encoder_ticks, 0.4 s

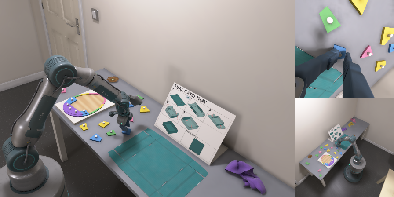R joints 31 29 110 23 29 34, 544 -256 795, 31 3 -95, 94 10 31, 18. Torso joints 21. Base. Camera -430 -756 1768, 76 29 -57, 39 -92 5
2402,2372,3296,2310,2376,2430,18,21,0,0,2048

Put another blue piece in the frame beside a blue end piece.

2402,2396,3301,2333,2350,2404,18,21,0,0,2048
